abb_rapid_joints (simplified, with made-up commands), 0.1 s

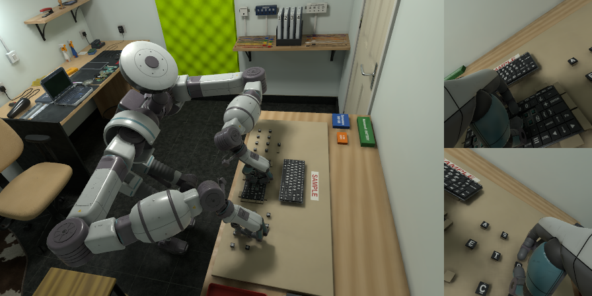R joints 99 89 -58 122 67 -66 45, 649 -472 21, 0 0 -100, 99 -12 0, 5, tips 24 40 134, 27 77 135, 9 54 93. L joints 131 9 -91 109 59 -97 103, 645 -207 21, -1 0 -100, -100 -6 1, 1, tips 24 -43 133, 27 -72 135, 9 -56 79. Torso joints 270. Camera 780 -1047 964, -24 72 -65, 97 21 -11
T_ROB_R: MoveAbsJ [98.8,89.2,-58.4,122.4,66.5,-65.6,44.8], v10, fine, tool0;
T_ROB_R: g_MoveTo 4.8;
T_ROB_R: Set_thumb [24.2,40.2,133.6];
T_ROB_R: Set_index [26.7,76.7,135.3];
T_ROB_R: Set_middle [8.6,54.1,93.2];
T_ROB_L: MoveAbsJ [131.2,8.5,-90.8,109.5,58.6,-97.3,102.6], v10, fine, tool0;
T_ROB_L: g_MoveTo 0.8;
T_ROB_L: Set_thumb [24.3,-42.8,133.2];
T_ROB_L: Set_index [26.9,-72.3,135.2];
T_ROB_L: Set_middle [8.6,-55.7,79.1];
Set_torso [269.7];

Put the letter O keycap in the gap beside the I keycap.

T_ROB_R: MoveAbsJ [98.8,89.1,-58.3,122.5,66.3,-66.0,45.4], v10, fine, tool0;
T_ROB_R: g_MoveTo 0.0;
T_ROB_R: Set_thumb [24.2,45.2,133.6];
T_ROB_R: Set_index [26.7,71.7,135.3];
T_ROB_R: Set_middle [8.6,54.0,92.5];
T_ROB_L: g_MoveTo 0.1;
T_ROB_L: Set_middle [8.6,-54.9,79.6];
